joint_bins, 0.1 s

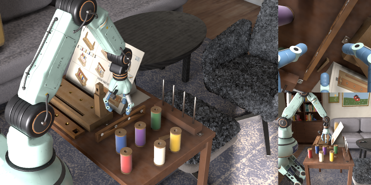R joints -10 26 115 -3 32 -79, 413 74 114, -1 0 -100, -1 100 0, 70, tips 0 -43 146, 37 22 146, -37 22 146. Torso joints 268. Base. Camera -518 -1058 1229, 55 60 -58, 74 -68 0

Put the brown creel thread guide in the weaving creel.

128 130 128 128 126 128 126 128 128 128 128 128 128 128 128 128 128 128 128 128
